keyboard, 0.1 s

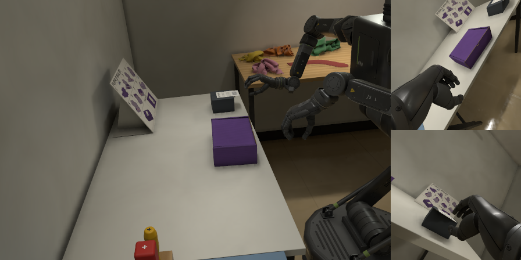R 212 663 1702, -87 49 -5, -49 -87 -2, 30, tips 15 24 124, 21 70 125, 4 69 125, -13 70 122, -27 72 110. L 284 573 1033, -4 100 2, 89 5 -46, 26, tips 15 -26 124, 21 -68 126, 4 -67 125, -12 -68 122, -27 -70 109. Base. Camera 1546, -4 45 89, 100 10 0

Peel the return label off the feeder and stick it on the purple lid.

R> a2 f1 L> x1
